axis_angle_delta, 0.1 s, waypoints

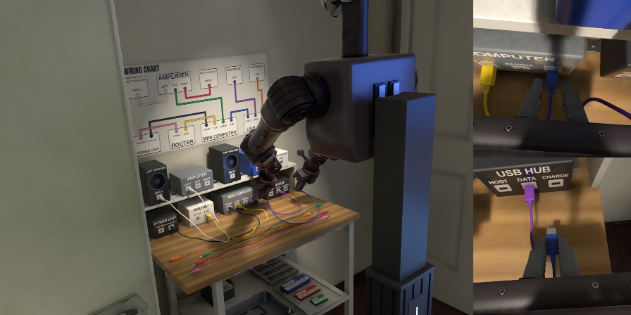R 565 -242 918, 56 0 -83, 0 -100 0, 15. L 644 -62 901, 55 1 -84, -1 -100 -1, 25. Base. Camera -699 907 1565, 81 -53 -27, -56 -82 -7

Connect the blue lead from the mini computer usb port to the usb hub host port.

right position: -0.1 0.2 0.1; rotation: -0.32 -0.32 -0.89 0.4; gripper: 0.0
left position: -3.3 0.7 1.2; rotation: -0.63 -0.66 0.41 0.2
base: 0.0 0.0 0.0
